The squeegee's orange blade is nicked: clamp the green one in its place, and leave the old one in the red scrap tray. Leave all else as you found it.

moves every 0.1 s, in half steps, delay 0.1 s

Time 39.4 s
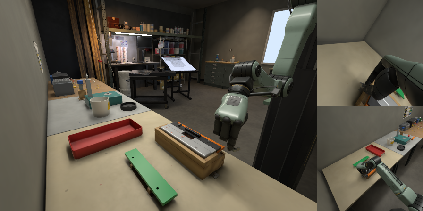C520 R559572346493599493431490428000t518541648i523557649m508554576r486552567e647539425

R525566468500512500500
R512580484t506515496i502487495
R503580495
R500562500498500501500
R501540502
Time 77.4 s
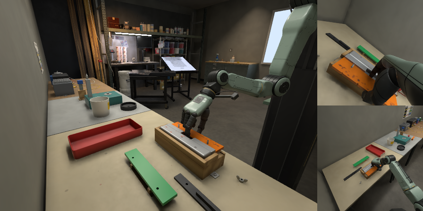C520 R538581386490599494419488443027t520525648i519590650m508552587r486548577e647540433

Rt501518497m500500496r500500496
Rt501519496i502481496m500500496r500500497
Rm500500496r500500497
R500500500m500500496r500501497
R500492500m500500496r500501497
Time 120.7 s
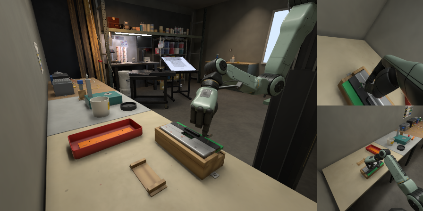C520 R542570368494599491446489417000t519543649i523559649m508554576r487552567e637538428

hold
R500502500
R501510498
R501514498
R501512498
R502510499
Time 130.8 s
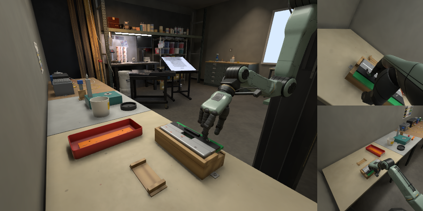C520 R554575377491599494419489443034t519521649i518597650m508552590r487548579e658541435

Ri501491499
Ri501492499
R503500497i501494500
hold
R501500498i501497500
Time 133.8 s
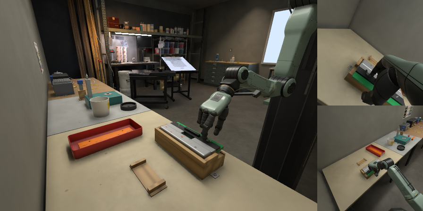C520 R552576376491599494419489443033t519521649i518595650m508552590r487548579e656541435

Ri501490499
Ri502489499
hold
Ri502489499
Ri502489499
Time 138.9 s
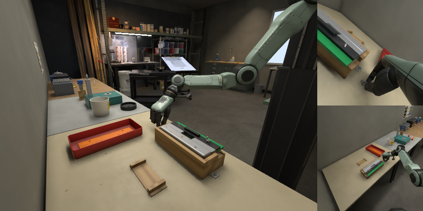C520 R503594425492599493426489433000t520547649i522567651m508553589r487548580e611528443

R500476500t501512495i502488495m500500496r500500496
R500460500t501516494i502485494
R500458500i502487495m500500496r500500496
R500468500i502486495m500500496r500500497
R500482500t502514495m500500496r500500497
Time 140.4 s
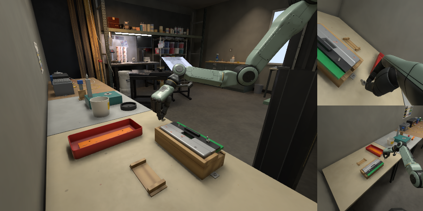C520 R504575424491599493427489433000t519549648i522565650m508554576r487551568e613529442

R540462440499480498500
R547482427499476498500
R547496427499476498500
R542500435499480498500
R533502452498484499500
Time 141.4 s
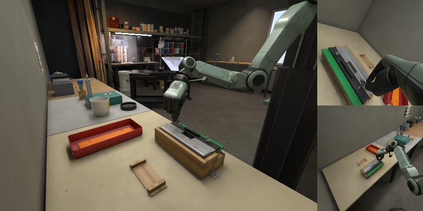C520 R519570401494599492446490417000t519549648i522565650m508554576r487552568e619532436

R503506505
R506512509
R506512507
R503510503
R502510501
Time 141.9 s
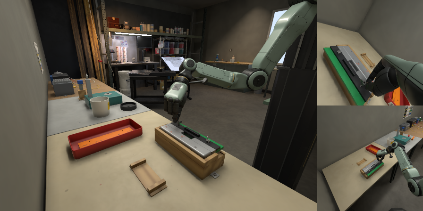C520 R520572402494599491446489417000t519549648i522565650m508554576r487552568e620533436

R502510501
R501508502
R500508500500504500500
R500504500500512500500
R502500501500520500500
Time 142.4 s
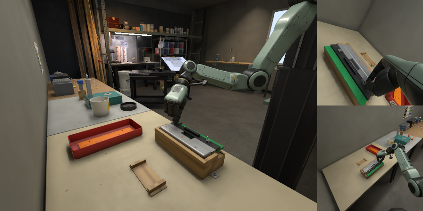C520 R520574402494599492443490419000t519549648i522565650m508554576r487552568e622533436

R503500503500528500500
R503500503500532500500
R503500503500532500500
R503502503500528500500
R502500501502520501500
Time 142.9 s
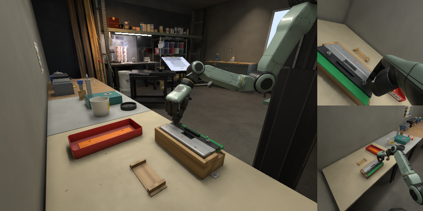C520 R521574403492599493421490439000t519549648i522565650m508554576r487552568e630536435

R502500501502512501500
R501502502500506500500
Rt504514495
R500500500
hold
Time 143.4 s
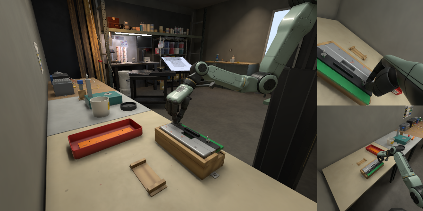C520 R521574403492599494419490442000t520549648i522565650m508554576r487552568e632537435

Rt502510497i502489496
Rt501504499i501496499
R502502501t500499500i500501500
R505502503
R507502502t500499500
R507502502t500499500i500500499
R507502502t500497500i500501499
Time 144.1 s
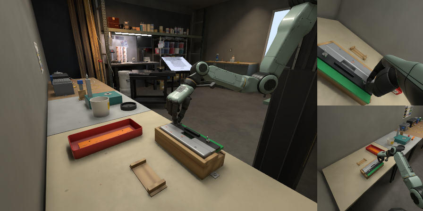C520 R522574404491599494419490442000t519547648i522569651m508554576r487552568e633537435

R509500502t500493500i499505499m500499503r500498503
R511500501t500489500i499508499m500498505r500497507
R511500501t500487501i498512499m500499509r500497508
R510500499t500487500i498514498r500499507
R508500500t500488500i498512500m500501505r500499505
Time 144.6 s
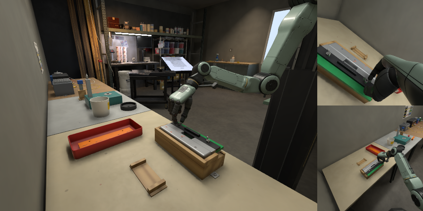C520 R525574404492599494419490442019t519531649i520586649m508553585r487549577e635538435

R508500500t500489500i499508501m500500503
R510502499t500492500i500503501m500500503r500500502
R513502501
R509500510m500500502
R504500522
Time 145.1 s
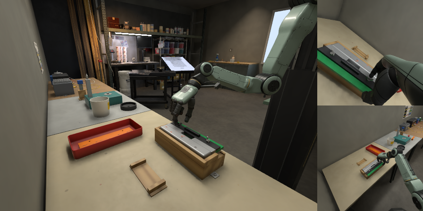C520 R527575405491599494419490442031t519522649i519591650m508553589r487549579e638539435

R507500525
R517500524
R524500518
R525500508i500495500
R524500498i501494500
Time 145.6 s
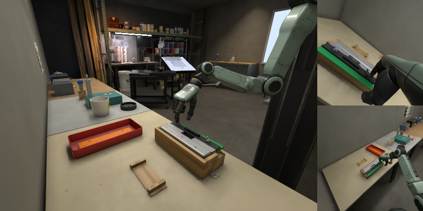C520 R531575410491599494419489442034t519521649i519595650m508553589r487549580e642539436

R522502488i501493500
R517502479i501493500
R512500474i501494500
R504500470i501497500
R496502470
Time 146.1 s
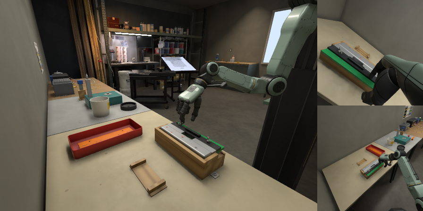C520 R535575405491599494419490443029t519521649i519586650m508553589r487549580e645540436

R488502472i501502500
R482502478i500504500
R477500485i500505500
R476500496i499507501
R477500506i499507501
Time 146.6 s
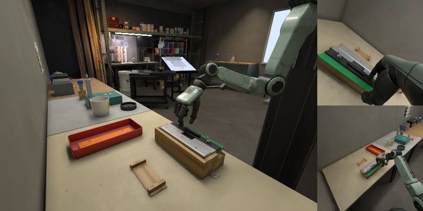C520 R530575400492599494419490442030t519521649i520588650m508553589r487549580e640539434

R481500513i499506500
R487500522i499506500
R491500527
R497500528
R506500529
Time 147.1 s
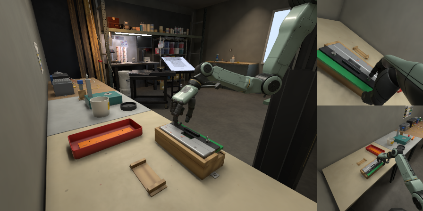C520 R527575405492599494419490442034t519521649i520595650m508553589r487549580e638539435

R513500525i499498500
R520500520i499495500
R524500512i499493500
R526502503i500492499
R523502492i501491499
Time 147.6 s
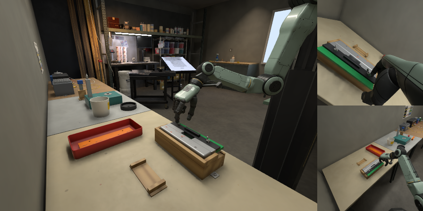C520 R532575410491599494419489443034t519521649i518596650m508553589r487549580e643540436

R521502484i501491499
R516500475i501492500
R509500471
R500502469
R494502469i500501500
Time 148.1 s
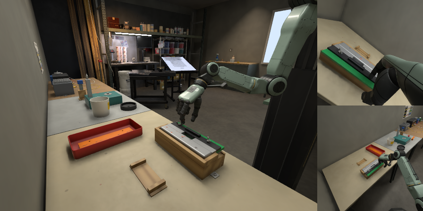C520 R535575404491599494419490443029t519521649i520585650m508553589r487549580e645540435

R487502475i500503500
R481500482i500505500
R477500492i500507501
R475500500i499508501
R478500510i499508501
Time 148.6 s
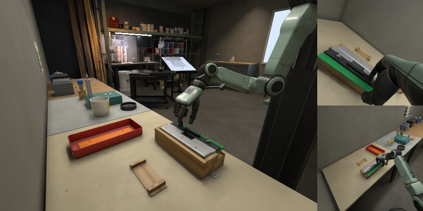C520 R529575400492599494419490442030t519521649i520588650m508553589r487549580e640539434

R482500519i499506500
R490500525i499505500
R495500528
R503500528i499501500
R509500527i499499500
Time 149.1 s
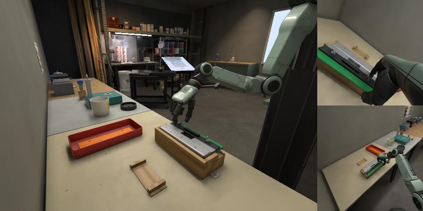C520 R528575406492599494419490442034t519521649i520596650m508553589r487549580e638539436

R516502522i499496500
R523502517i499494500
R526500505i500493500
R524500498i501492499
R522500488i501491499
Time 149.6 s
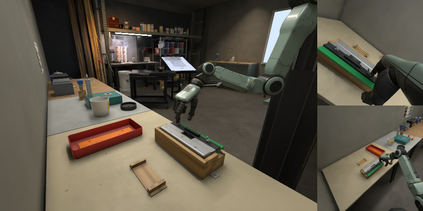C520 R532575409491599494419489443034t519521649i518595650m508553589r487549580e643540436

R519502478i501492499
R511502472i501494500
R504502470
R496502470
R488500472i500502500
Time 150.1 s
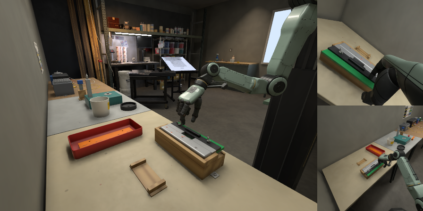C520 R534575403491599494419490443029t519521649i520585649m508553589r487549580e645540435

R482500478i500504500
R477500485i500506501
R476502496i500507501
R477500506i499508501
R481500515i499507500
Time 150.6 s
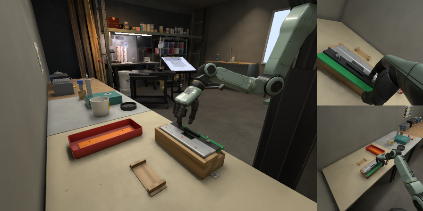C520 R529575400492599494419490442030t519521649i520588650m508553589r487549580e639539434

R485500523
R493500527
R500500529
R508500529i498500500
R513500525
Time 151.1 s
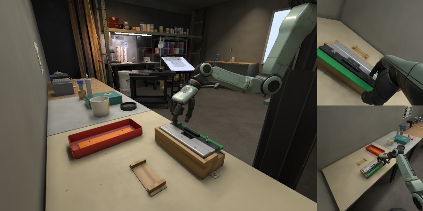C520 R528575407491599494419490442034t519521649i520597650m508553589r487549580e639539436

R520500520i499496500
R523500510i500494500
R523500500i501492500
R521500492i501491500
R514502490i501491499
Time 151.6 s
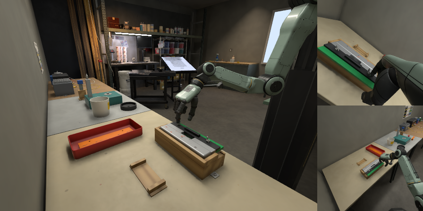C520 R533575409491599494419490443034t519521649i518594650m508553589r487549580e643540436

Ri501492499
hold
Ri501496500
hold
R503500497
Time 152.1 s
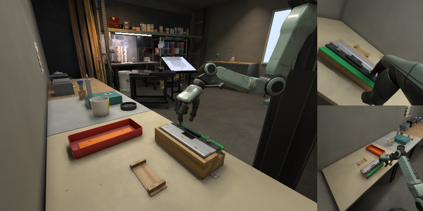C520 R533576408491599494419490443030t519521649i519588650m508553589r487549580e644540436

R508500492i501498500
R512500484i501499500
R508500477i501500500
R503500472
R495502472i501502500
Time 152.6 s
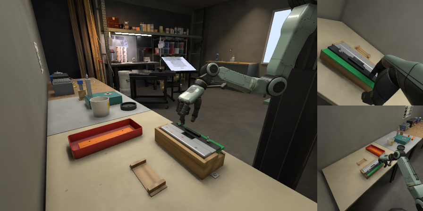C520 R535575404491599494419490443029t519521649i520586649m508553589r487549580e645540436

R489502474i500503501
R484500479i500505501
R480500487
R478500496i499506500
R478500504
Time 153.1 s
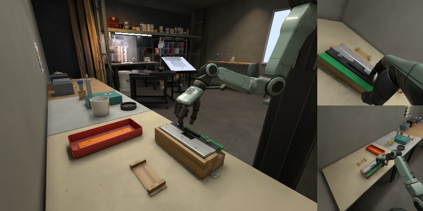C520 R531576400492600494419490442030t519521649i521589650m508553589r487549580e641539434

R480500512i499505500
R484500517i499504500
R489500522
R494500524
R500500525i499501500
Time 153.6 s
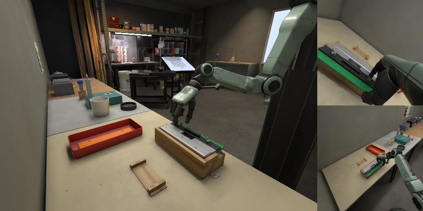C520 R527576404492599494419490442033t519521649i520594650m508553589r487549580e638539435

R506500523i499499500
R509500518i499497500
R510500514
R511500509i499494500
R510502506i500493500
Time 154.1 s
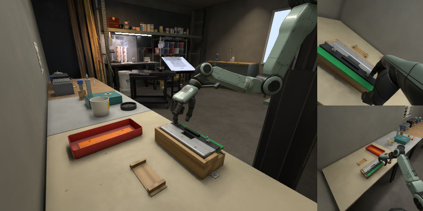C520 R529576408491599494419489442035t519521649i519597650m508553589r487549580e640539436

R507502504i500492499
R507500502i501490499
Ri501490499
Ri501489499
Ri502488499
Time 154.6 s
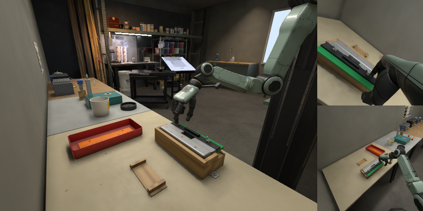C520 R529576409491599494419490442034t519521649i518595650m508553589r487549580e640539436

Ri502488499
Ri502488499
Ri502487499
Rt500497500i502490499
R499500496t500494500i501495499
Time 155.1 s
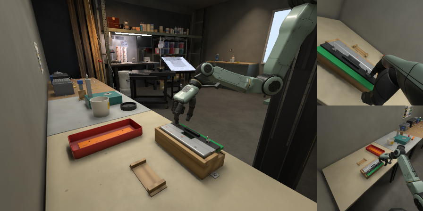C520 R529576409491599494419490443034t519520649i519593650m508553589r487549580e640539436

R493496489t500491500i501500499
R493478489t500492500i501503500
R497456495i501507500
R502432501i499508500
R510416508i499507500
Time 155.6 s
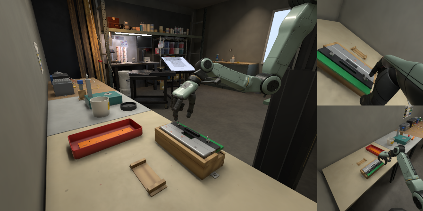C520 R528567407491599494419490442045t519511649i520597650m508553589r487549580e637538436

R521408515
R528408519
R528416519
R526426518499500498500
R518446514
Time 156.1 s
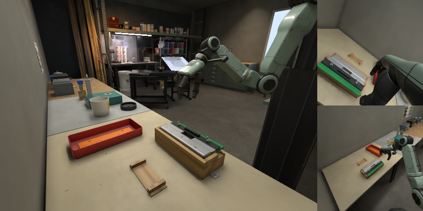C520 R535543412491599494419489443048t519511649i519602650m508553589r487549580e633537437

R510468508
R505484503
hold
hold
hold
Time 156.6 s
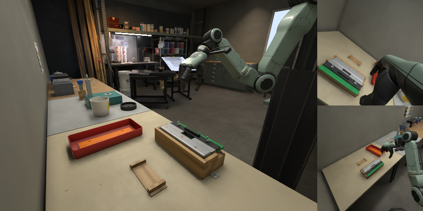C520 R536538413491599494419489443048t519511649i519602650m508553589r487549580e631537437

hold
hold
hold
hold
hold
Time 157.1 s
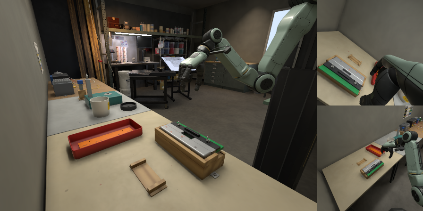C520 R536538413492599494419490443048t519511649i519602650m508553589r487549580e631537437

hold
hold
hold
hold
hold
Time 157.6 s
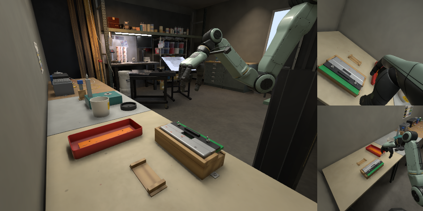C520 R536538413492599494419490443048t519511649i519602650m508553589r487549580e631537437

done
